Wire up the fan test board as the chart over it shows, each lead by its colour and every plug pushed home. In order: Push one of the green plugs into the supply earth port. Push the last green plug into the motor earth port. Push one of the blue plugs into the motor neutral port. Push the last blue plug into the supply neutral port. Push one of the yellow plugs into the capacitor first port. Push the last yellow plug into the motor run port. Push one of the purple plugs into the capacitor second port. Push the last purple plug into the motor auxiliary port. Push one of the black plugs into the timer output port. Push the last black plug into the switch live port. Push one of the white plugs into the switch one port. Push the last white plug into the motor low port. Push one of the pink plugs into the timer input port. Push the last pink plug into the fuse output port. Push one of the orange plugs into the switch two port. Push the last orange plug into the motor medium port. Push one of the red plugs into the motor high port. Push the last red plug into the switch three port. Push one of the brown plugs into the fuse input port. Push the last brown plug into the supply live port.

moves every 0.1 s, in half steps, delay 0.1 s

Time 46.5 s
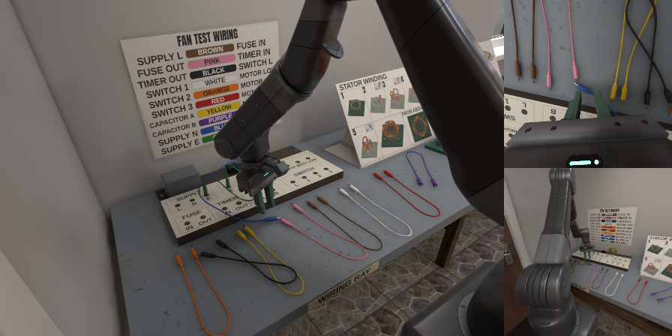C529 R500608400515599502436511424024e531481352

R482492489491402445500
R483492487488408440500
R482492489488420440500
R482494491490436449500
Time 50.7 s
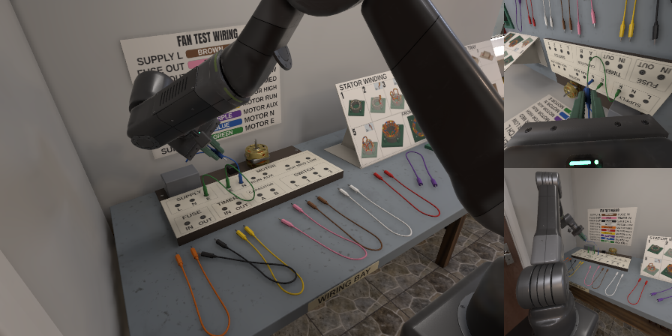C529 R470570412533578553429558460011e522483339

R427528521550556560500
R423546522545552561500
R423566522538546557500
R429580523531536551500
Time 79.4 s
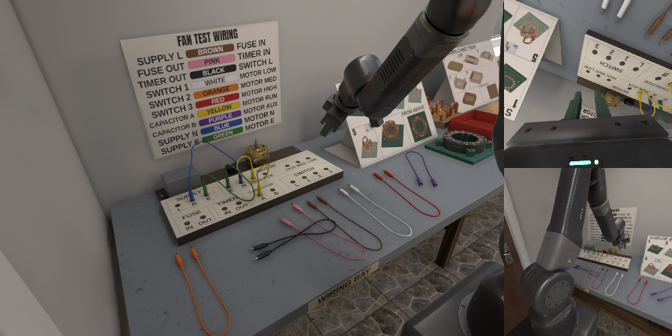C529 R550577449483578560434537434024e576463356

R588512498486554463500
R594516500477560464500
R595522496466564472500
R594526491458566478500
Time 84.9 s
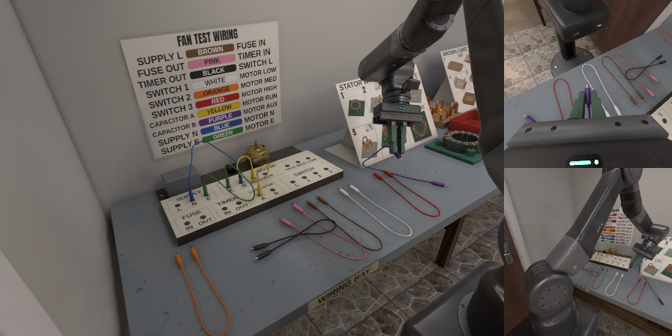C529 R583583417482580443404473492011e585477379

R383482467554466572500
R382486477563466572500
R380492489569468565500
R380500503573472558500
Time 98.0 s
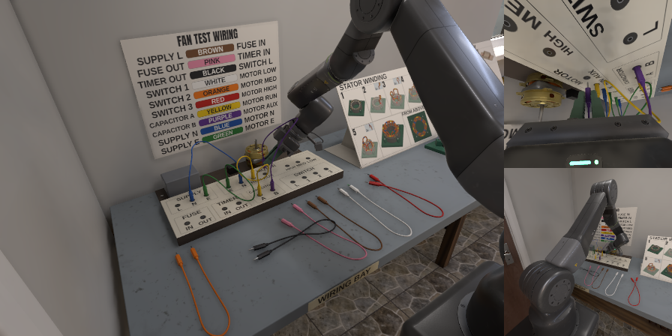C529 R502603454431572502497500400011e558493389

hold
R501504498505500505500
R502510499508500509500
R502510499506500508500
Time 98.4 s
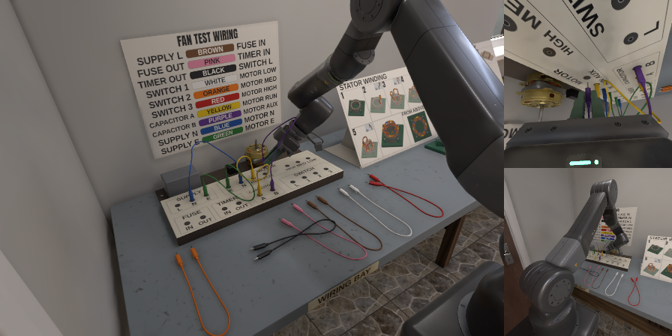C529 R502604454430571502498501400011e559493389

R501508498
R501510498
R501512498
R500514500
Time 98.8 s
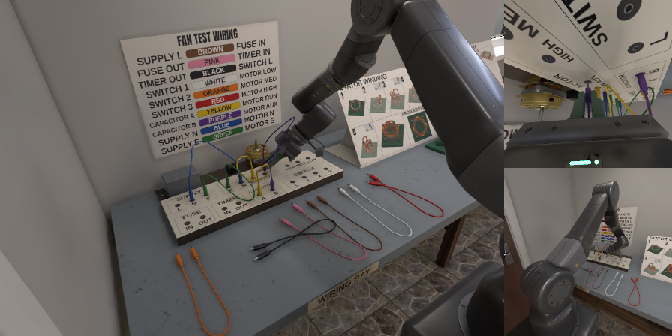C529 R502606454427568504497503400011e559495391

R500518500499500498500
R498522499
R498522499501500496500
hold
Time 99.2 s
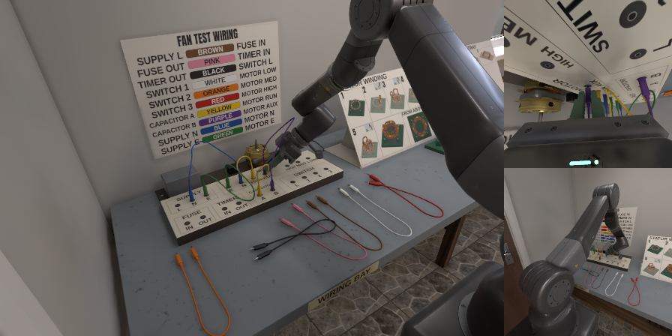C529 R502609454427568504498503400011e559497393

hold
R501504498
R502498499501502498500
hold
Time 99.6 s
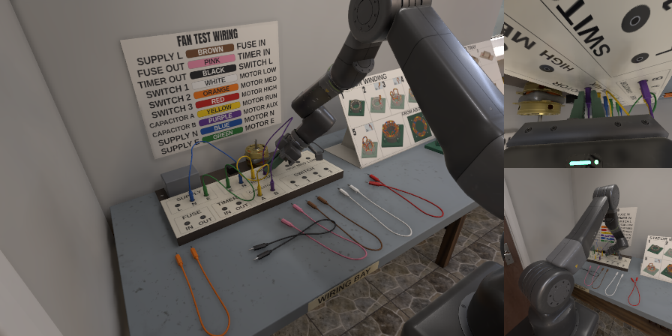C529 R502610454427569504498503400011e559497393

R502496499500500500500
hold
hold
R501496498500500500513
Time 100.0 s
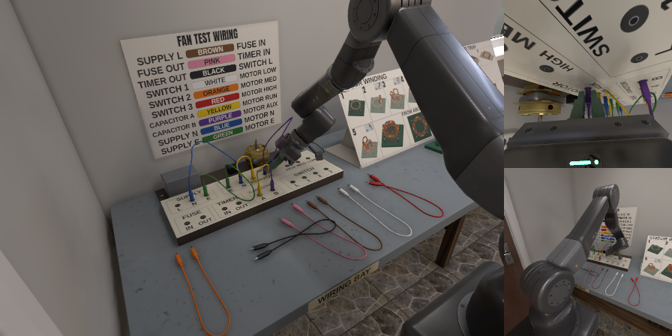C529 R502610454427569504497503400011e559497392

hold
hold
R502498499
R502498499
R509486498
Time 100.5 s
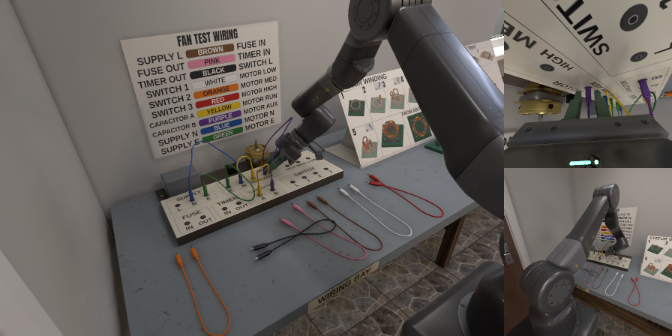C529 R502609454427569504497503400024e559497392

R518468497
R532442497
R545416494
R552400492500502500500
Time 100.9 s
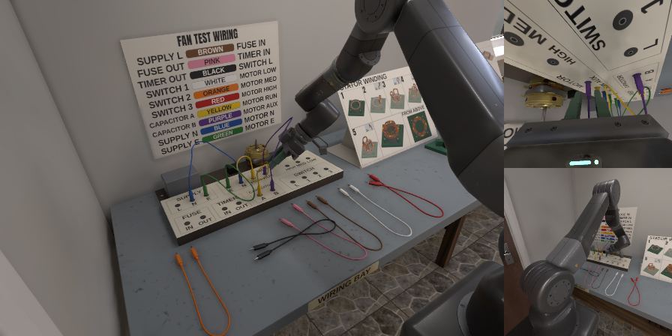C529 R506603454427569504497503400024e562492390

R551394483496506501500
R533402464480516503500
R515416440465530505500
R498436420450544507500
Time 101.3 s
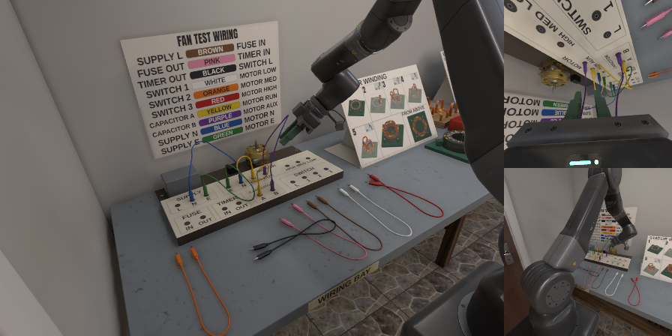C529 R516581451427568504491497400024e570478378

R490450412437556509500
R487466413429560509500
R488480418424562510500
R487494421423564507500
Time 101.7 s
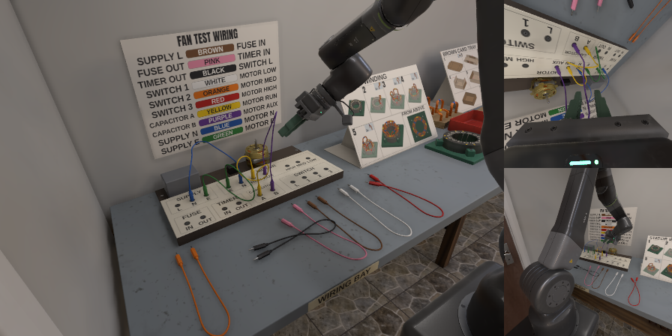C529 R514570433425566504457455422024e573467363

R488504424421564507500
R487514428420562504500
R489526428418560504500
R489538428416560501500
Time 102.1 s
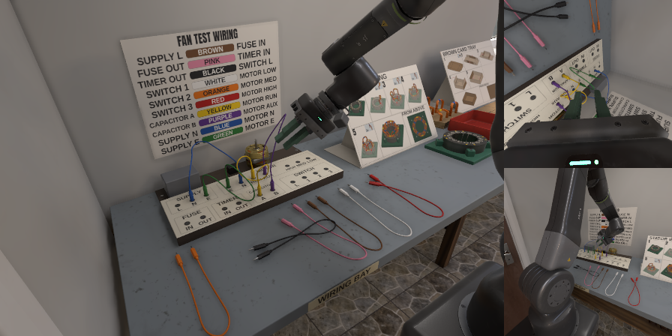C529 R512571417423564503436424485024e573463354

R489548428418558497500
R489560428417556493500
R488570426417554491500
R488578426423550486500
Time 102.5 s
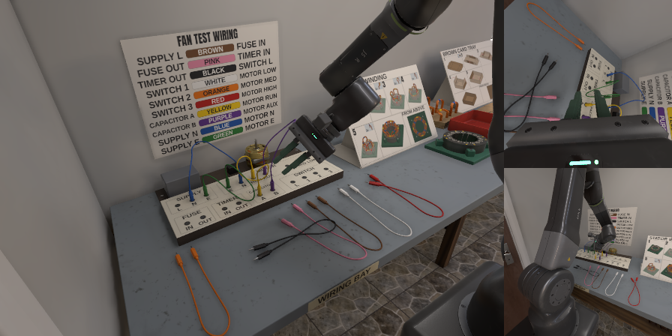C529 R509581402424565496445439557024e570464355

R489582428430542484500
R493574438442532484500
R496560449456524485500
R496540463472514490500
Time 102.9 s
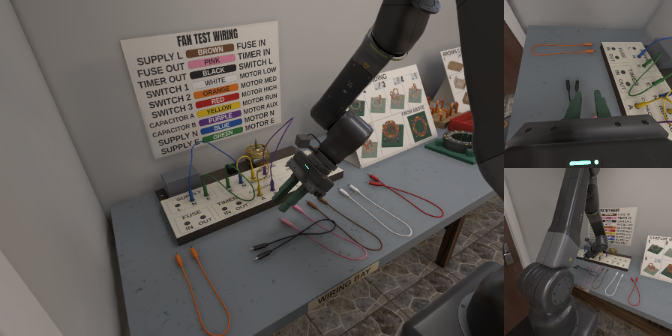C529 R506598387429569485465485593024e561470363

R498524477485508494500
R501510490492504498500
hold
hold
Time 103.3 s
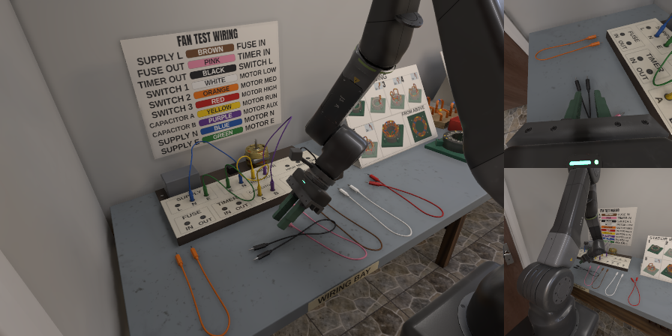C529 R506605382431570480473501596024e557474366

hold
hold
R487510494502498501500
R471524492
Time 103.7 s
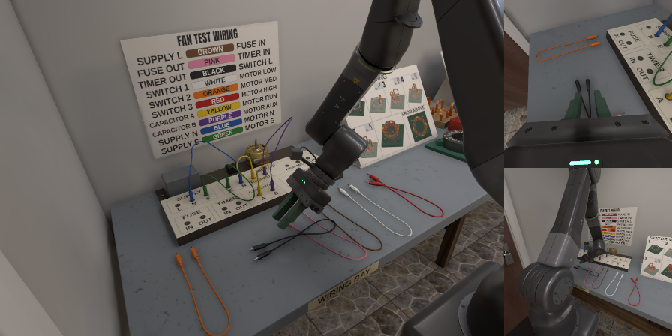C529 R506605382431570480472500596024e557474366

R458538488499496502500
R454544487
R462544489500498500500
R474536490500498500500
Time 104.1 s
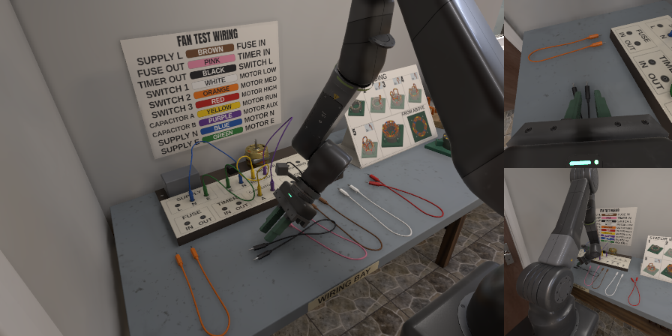C529 R496615380431569478470500595024e547482371

R487524494
R497514497499500502476
R501506498
R501502496
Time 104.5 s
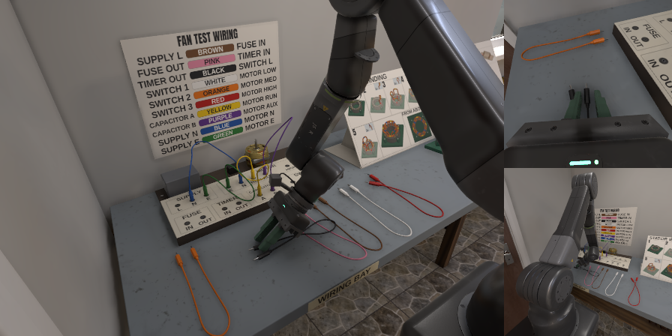C529 R494618379431569478470500595024e544485373

hold
hold
R502498499
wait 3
R502480499
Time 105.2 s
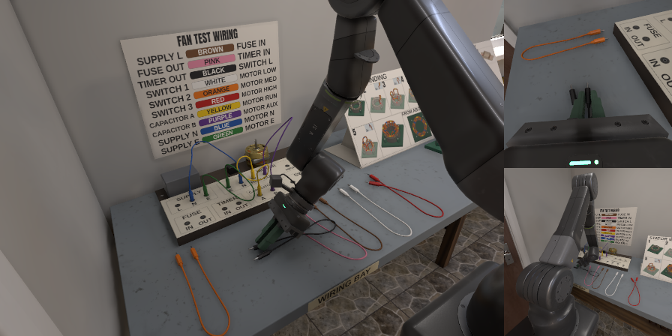C529 R494619379431569478470500595011e544486373

R502458501
R501432502502496499500
R500418506503492497500
R493424519509482492500
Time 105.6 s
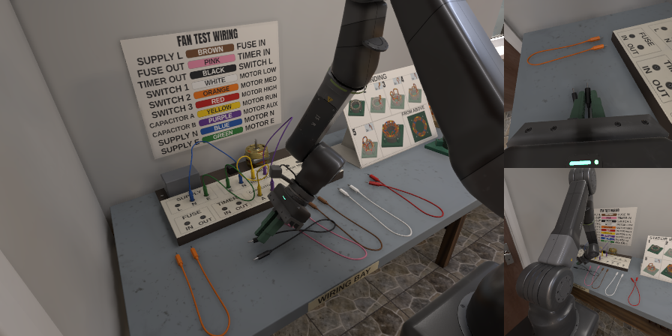C529 R494611379431569477469500595011e548479368

R487442532515470484500
R481460538520462473500
R480470542525460463500
R480476542529462456500
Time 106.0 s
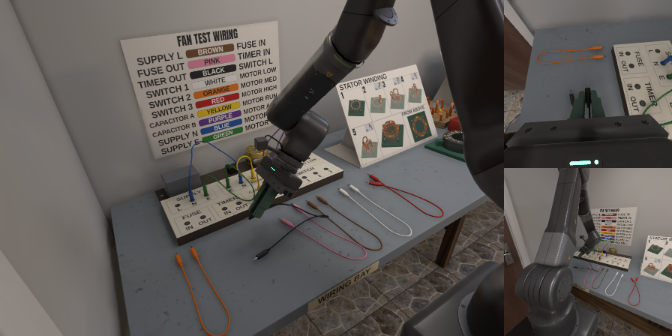C529 R492597385445579472450496587011e550472357

R480480540534464454500
R483484537539468451500
R483486537544474448500
R483488539548478447500
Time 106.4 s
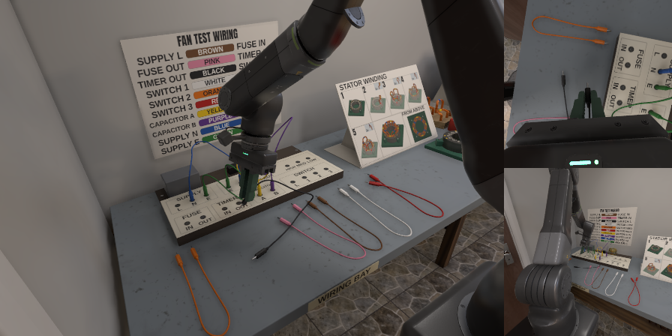C529 R487593394482597483428499569011e541473350

R483488539552482448500
R482490541557484452500
R480490542561484455500
R477496545561486461500
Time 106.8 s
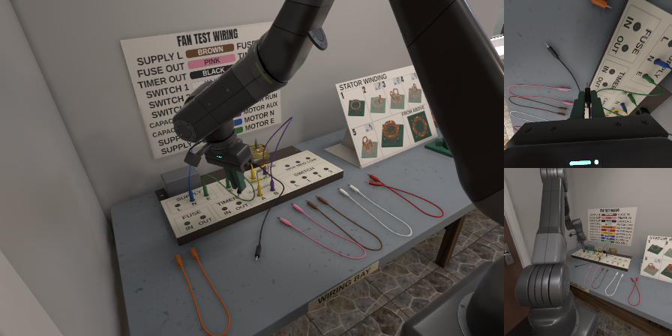C529 R483590403519596520420504559011e529478344

R479504546556488470500
R487526538539490480500
R500548529522494490500
R506558523511496497500
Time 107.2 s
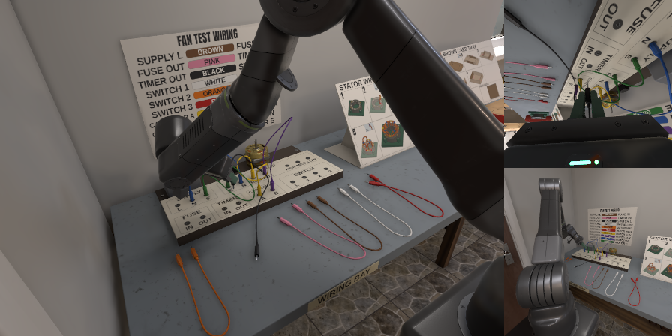C529 R478591412536575555415501553011e517488342

R510552515
R510536507500500500500
R508522502
R504508501
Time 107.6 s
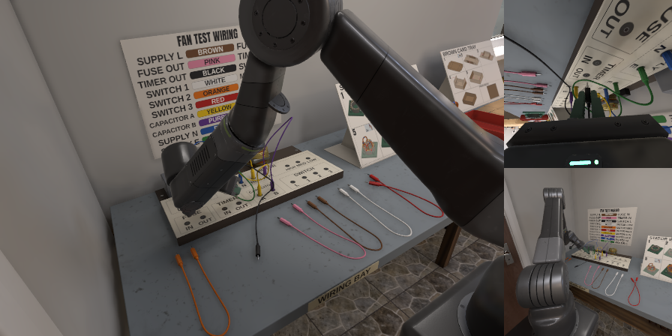C529 R480602416536572559415500552011e512495346

hold
hold
hold
hold
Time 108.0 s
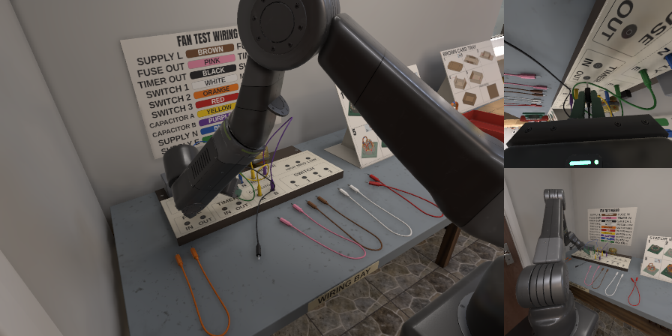C529 R480603416536572559415500552011e512496346

hold
hold
R504500499
hold
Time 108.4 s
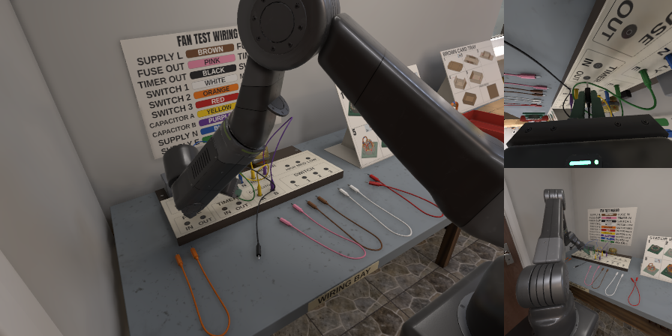C529 R480603416536572559415500552011e512496346

hold
hold
hold
hold
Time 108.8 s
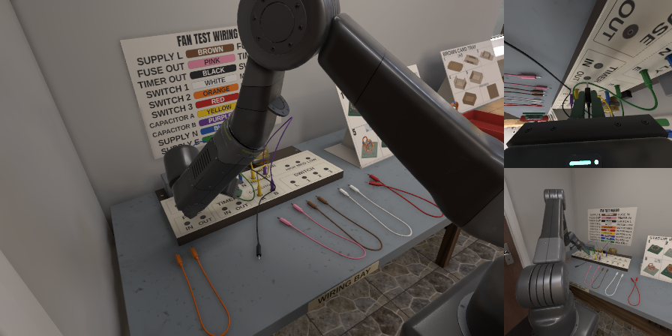C529 R480604416536572559415500552011e512496346

hold
hold
hold
hold
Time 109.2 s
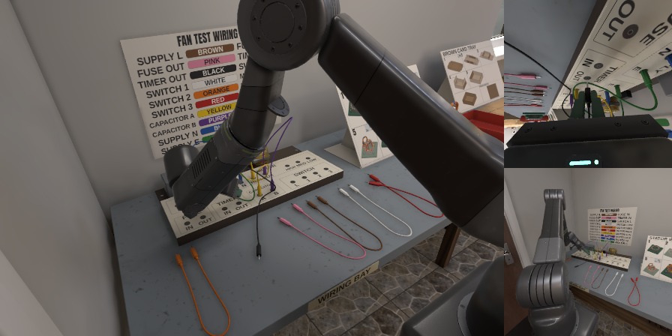C529 R480604416536572559415500552011e512496346

hold
R501502498505500497500
R499506498508500494500
R499508498
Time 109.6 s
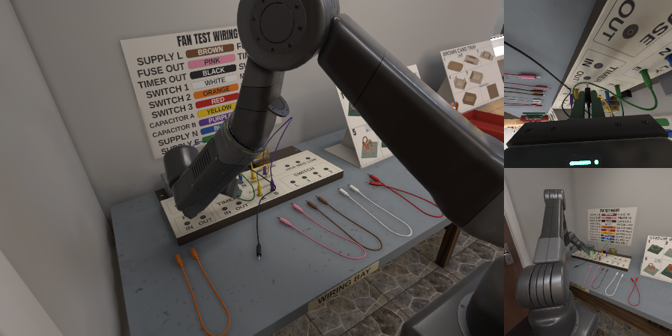C529 R480604416537571560415500552011e511496346

R502508499502500499500
R504508499
R504512499
R502514499
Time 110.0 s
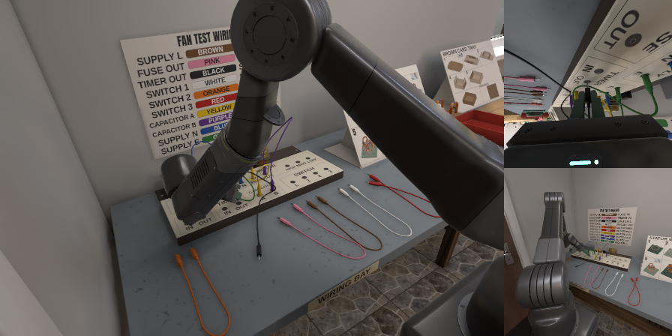C529 R480606415539568562415501552011e509499346

R502518499
R504520501498500501500
R504520501495500503500
R504520501
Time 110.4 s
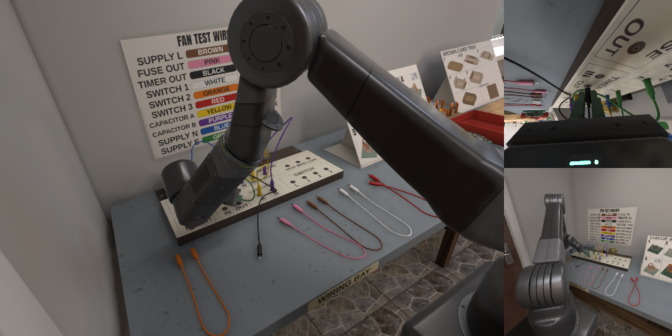C529 R480608415539568563415501552011e508501347

hold
R502510499498500501500
R501498498
R501496496500500500500
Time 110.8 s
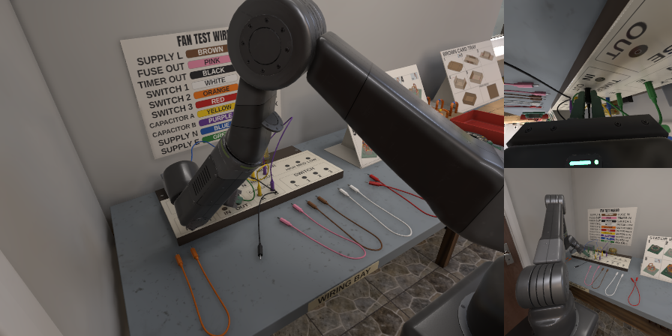C529 R480610416539568562415501552011e508501347

hold
hold
R501496496499500502513
hold
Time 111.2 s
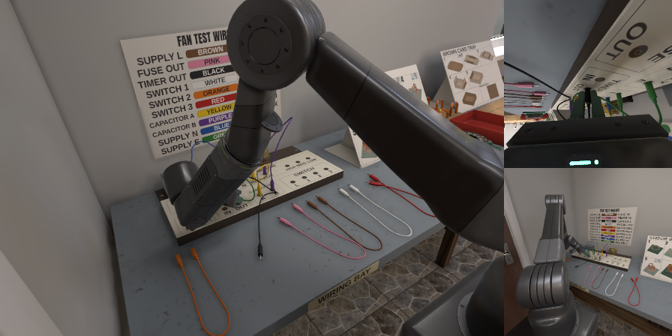C529 R480610416539568562415501552011e508501347

hold
hold
hold
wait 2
R502496499
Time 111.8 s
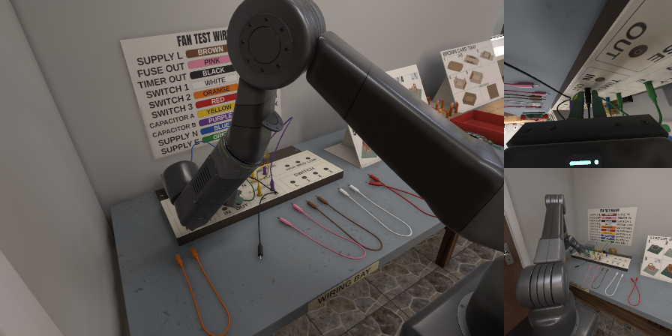C529 R480609415538568562415500552024e508501346

R501490498
R496478491
R490456478
R480430467
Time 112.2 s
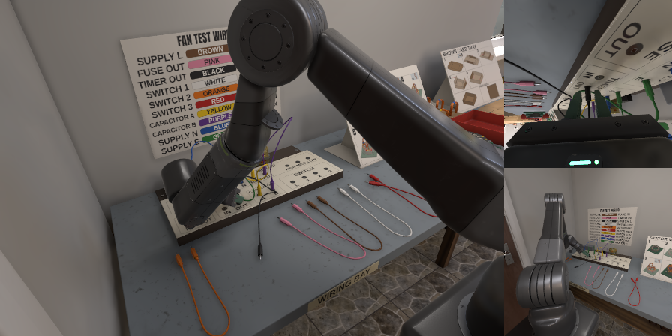C529 R479606414538569562415500552024e509498344

R477410458498500499500
R480402453496500499500
R497418453485502500500
R523450457468506503500
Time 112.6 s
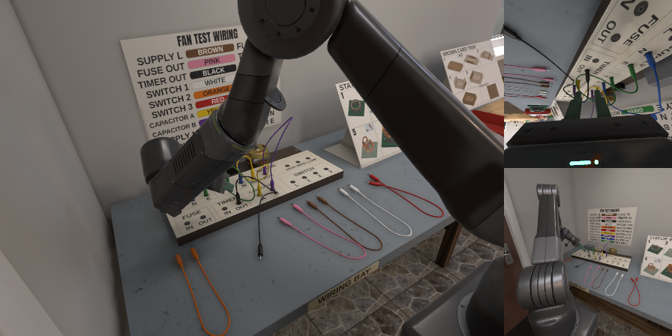C529 R474590406538569561415501552024e513490338

R544486461449508510500
R558510465436510519500
R563522468429512530500
R561526469429512538500
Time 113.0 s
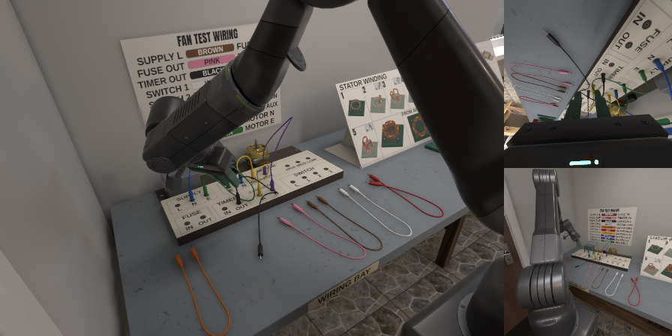C529 R482585398534588533417513554024e524480338

R554524472435514544500
R552524471440518550500
R554522472445522553500
R556522472451528555500
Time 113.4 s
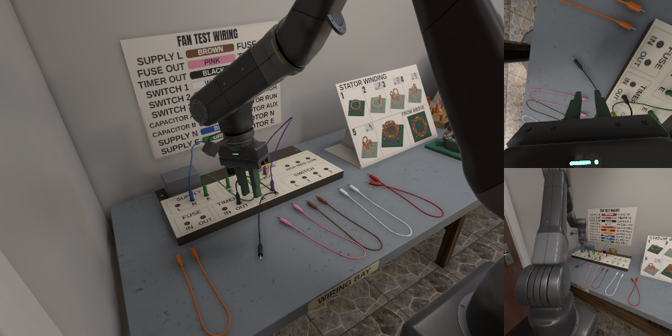C529 R493591391505599485418513556024e538473347

R556522472460536553500
R558524473465542550500
R557522475473542542500
R550520479481538532500
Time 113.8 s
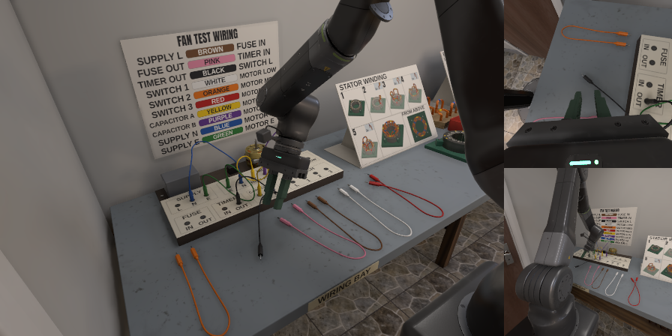C529 R506596384457581460433501575024e555471360

R538514484486530521500
R526508489490520512500
R515504492496512507500
hold
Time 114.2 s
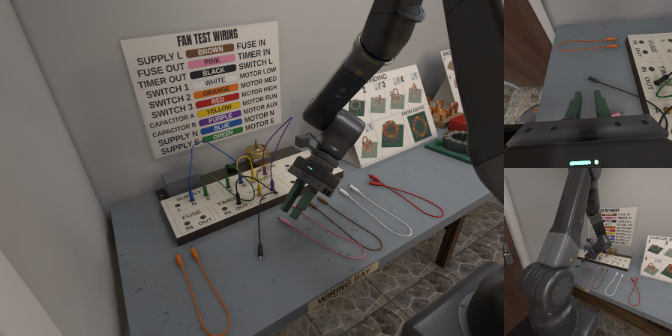C529 R513599382439570463448500586024e560472365

hold
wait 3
R501500498
hold
R501500498
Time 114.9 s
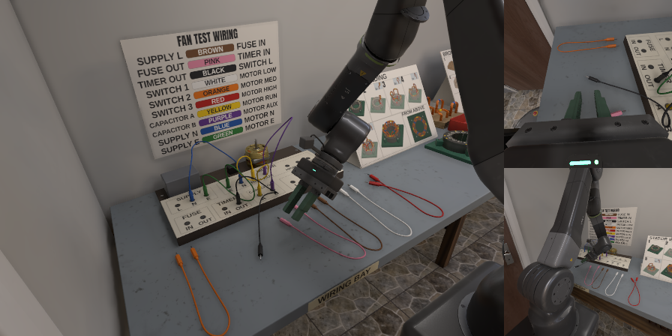C529 R513599381438569464450500587024e561472366

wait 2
R491502502502486501500
R478504504504468501500
R463508506506444502500
R454510508508424500500
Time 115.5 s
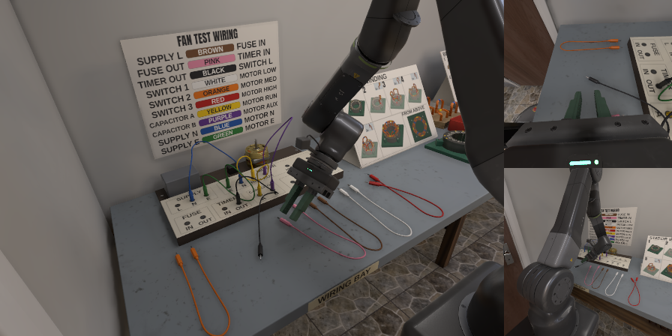C529 R510600382444570456437498577024e555476368

R449512510509414496500
R451512511510414494500
R458510509508426494500
R467508507506442493500
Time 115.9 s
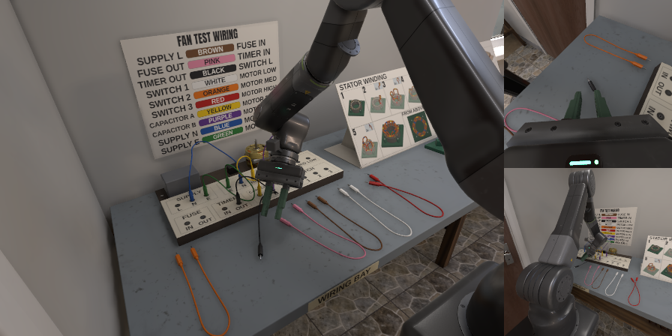C529 R501602385475574437406496533024e541485370

R477504506504462495500
R486502504503480497500
R496500501502492499500
hold
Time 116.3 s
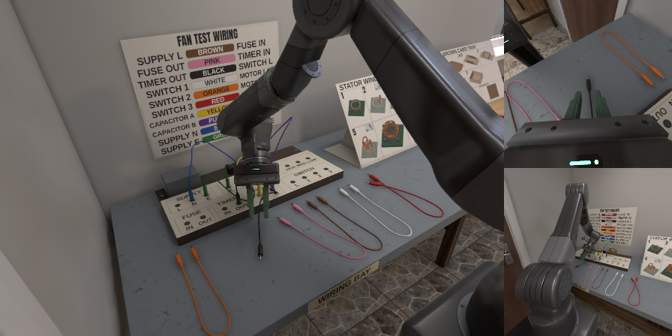C529 R495604386499576435400500502024e531492369

R501498498500500500500
hold
hold
hold
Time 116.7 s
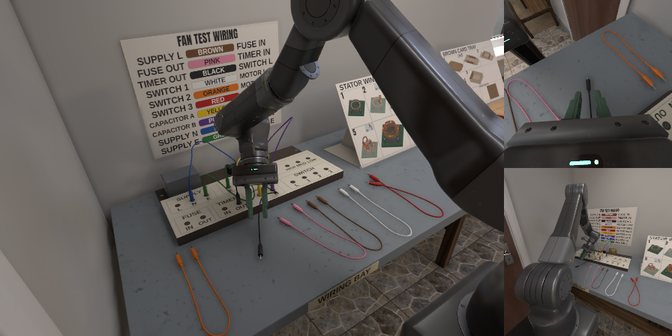C529 R494604386500576436400500501024e531492369

R501512488
R501528473498500501500
R499542458
R501548454
